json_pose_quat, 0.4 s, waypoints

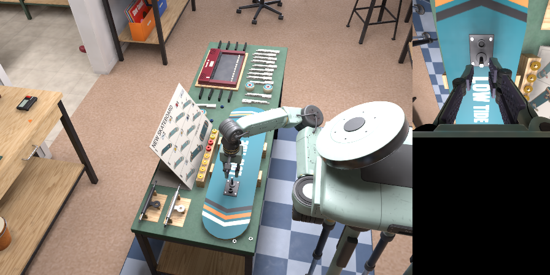R 535 -125 152, 0 0 -100, 100 0 0, 26. Base. Camera 336 786 1346, 21 -66 -72, -97 -24 -7
{"arm": {"position": [0.535, -0.125, 0.152], "rotation": [0.001, 0.706, 0.708, -0.001], "gripper": 0.026}, "base": [0.000, 0.000, 0.000]}

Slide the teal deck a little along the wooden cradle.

{"arm": {"position": [0.535, -0.125, 0.105], "rotation": [-0.001, 0.709, 0.705, 0.003]}}
